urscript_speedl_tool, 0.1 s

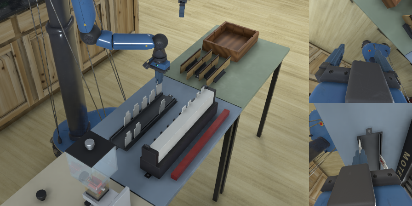R 28 1090 1438, 0 100 0, 81 0 -58, 3. L 171 1000 2015, 0 100 0, -11 0 -99, 94. Base. Camera 1202, 0 65 76, 100 0 0

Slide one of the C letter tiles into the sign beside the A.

speedl(in_tool([0.000, 0.000, -0.239, 0.00, 0.00, 0.00]), a=5) # right
rq_move(255) # right
speedl(in_tool([0.000, 0.000, 0.000, 0.00, 0.00, 0.00]), a=5) # left
rq_move(0) # left
set_base([0.000, 0.000, 0.00])
